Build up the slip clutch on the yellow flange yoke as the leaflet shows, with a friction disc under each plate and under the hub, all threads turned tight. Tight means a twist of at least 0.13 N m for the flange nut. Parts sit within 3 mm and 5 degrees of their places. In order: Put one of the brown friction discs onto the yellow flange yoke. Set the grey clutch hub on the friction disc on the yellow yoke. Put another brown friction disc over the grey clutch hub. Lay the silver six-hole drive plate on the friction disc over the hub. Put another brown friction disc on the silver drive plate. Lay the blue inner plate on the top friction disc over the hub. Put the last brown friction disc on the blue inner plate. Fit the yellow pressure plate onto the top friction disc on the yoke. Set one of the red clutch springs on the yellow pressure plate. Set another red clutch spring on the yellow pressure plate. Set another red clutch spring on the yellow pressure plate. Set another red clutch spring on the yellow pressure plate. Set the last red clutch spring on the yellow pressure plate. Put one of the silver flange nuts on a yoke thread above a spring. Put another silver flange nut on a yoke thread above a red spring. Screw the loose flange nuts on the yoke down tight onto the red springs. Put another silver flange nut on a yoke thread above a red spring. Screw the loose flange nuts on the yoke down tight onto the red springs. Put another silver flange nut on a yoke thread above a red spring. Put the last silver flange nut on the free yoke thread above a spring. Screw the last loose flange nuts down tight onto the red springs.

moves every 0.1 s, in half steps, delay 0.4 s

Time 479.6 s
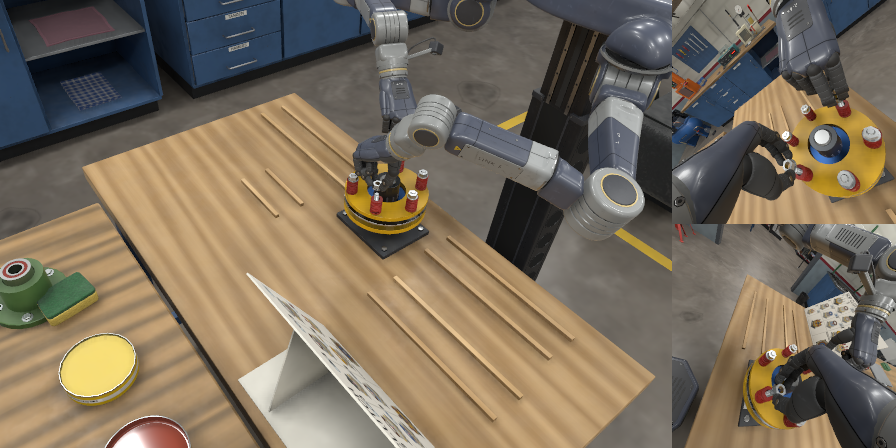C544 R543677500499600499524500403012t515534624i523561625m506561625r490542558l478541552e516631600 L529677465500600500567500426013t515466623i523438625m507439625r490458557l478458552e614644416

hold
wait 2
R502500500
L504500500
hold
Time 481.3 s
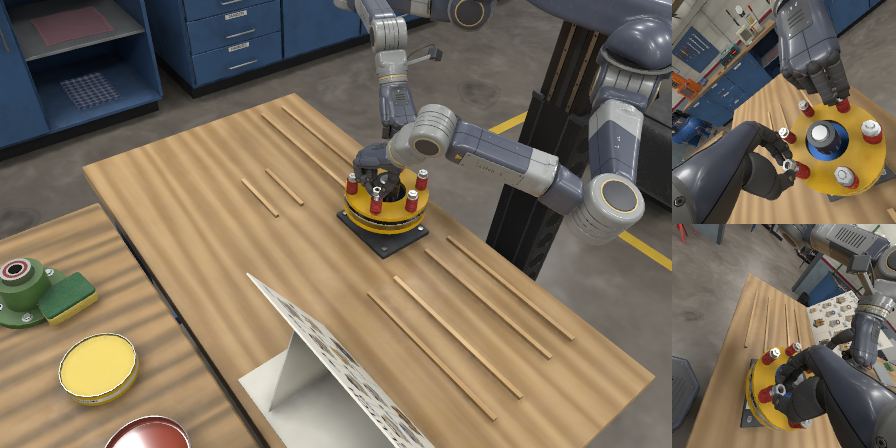C544 R543681500500600499525500403012t515534624i523561625m506561625r490542558l478541552e516633600 L529681464499600500567500426013t515466623i523438625m507439625r490458557l478458552e615646416

hold
hold
Rt501503499m500499500 Lt500498500i500502500m500501499
Rt500501500i500499500m500499500 Lt500499500i500501500m501500500
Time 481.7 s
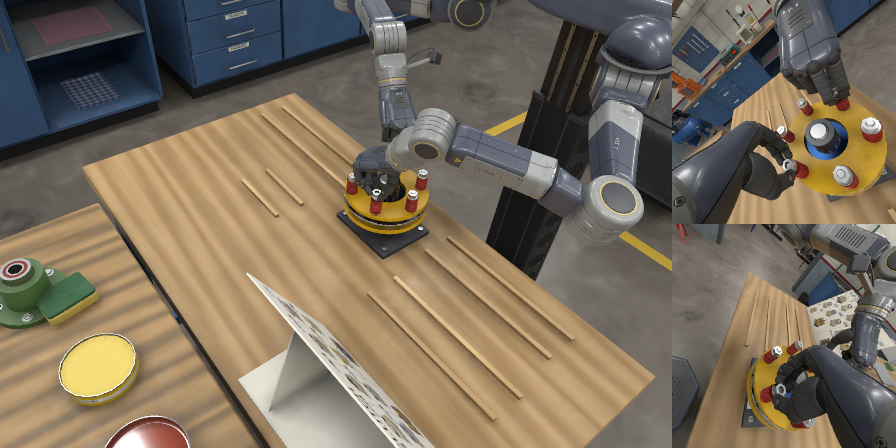C544 R543682500499600499525499403012t515534624i523561625m506561624r490542558l478541552e516634600 L529682464499600500568501426012t515466623i523438625m506440625r490458557l478458552e615647416

Rt500499500i500501500m500501500 Lt500501500i500499500m500499500
Rt500497500i500503500m500503500 Lt500503500i500498500m500497500
Rt500496500i500504500m500504500 Lt500504500i500497500m500496500
Rt500494500i500505500m500506500r500500501l500500501 Lt500505500i500495500m500493500r500500501l500500501
Rt500494500i500505500r500500503l500500503 Lt500505500r500501504
Rr500499504l501498505 Lt500504500l501503503
Rr500500504l500499503 Lt500503501m500498501l500501503
Rm500501500r499501503 Lr500500502l500501502
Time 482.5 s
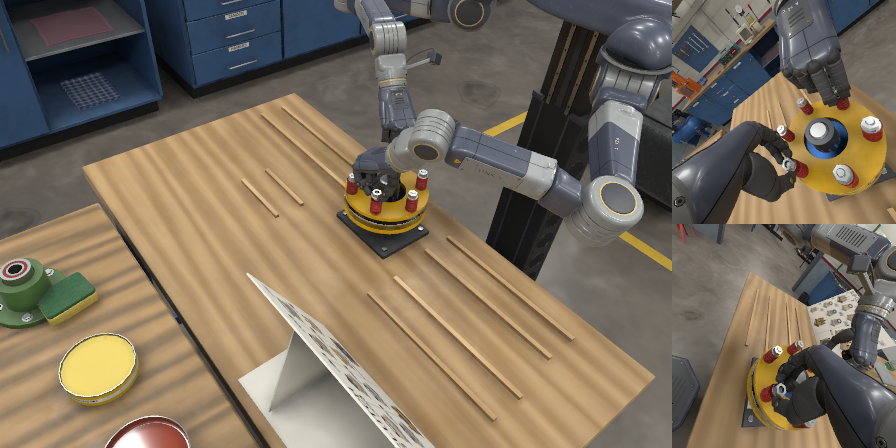C544 R543683500499600499525500403019t515530624i523564625m506565625r490542558l478541552e516634600 L529683464499600500568500426019t515470624i524435625m506436624r490458557l478458552e615647416

R496498496i500501500r500500502l500500502 L498498496r500500502l500500502
R477498487r500500502 L487496481r500500502
R469496480 L482494469r500500502l500500502
R480498473502500500500r500499501l500500501 L496496468r500500502e500492498
